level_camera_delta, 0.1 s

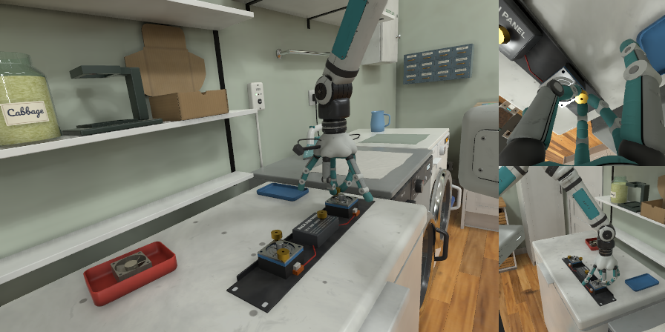R 202 257 695, 0 100 0, 68 0 74, 15, tips 0 -15 145, 89 -29 145, 10 12 146, -9 14 145, -95 -31 143. Base. Camera 313, -3 24 97, 99 11 0

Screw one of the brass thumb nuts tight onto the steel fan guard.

R501501501500553500485t500513493i500500500m490490492r507491494l496499496 B500500500
